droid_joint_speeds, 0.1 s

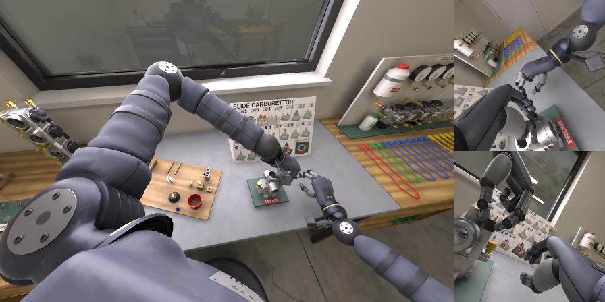R joints 47 43 -85 99 -61 -25 129, 566 -48 73, 50 51 -70, 63 34 70, 23, tips 15 28 124, 24 66 125, 6 66 126, -10 40 66, -21 39 60. L joints 100 31 -120 114 52 -39 60, 486 24 129, 0 0 -100, -72 70 0, 10, tips 16 -34 123, 23 -60 125, 5 -59 124, -10 -42 56, -22 -41 51. Torso joints 721. Base. Head 32 48. Camera 117 42 630, 56 36 -74, 54 -84 0

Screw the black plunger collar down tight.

[-0.03, -0.01, 0.02, -0.03, -0.07, 0.01, 0.05, 0.76, 0.000, 0.000, 0.000, 0.000, 0.000, 0.000, 0.000, 0.000, 0.000, 0.000, 0.000, 0.000, 0.000, 0.000, 0.000, -0.21, -0.21, 0.23, 0.16, -0.50, -1.17, 1.53, 0.87, -0.005, 0.017, 0.001, 0.001, -0.018, -0.004, 0.000, -0.020, 0.000, 0.000, 0.000, 0.000, 0.000, 0.000, 0.000, 0.011, 0.000, 0.000, 0.00, 0.00, 0.00]
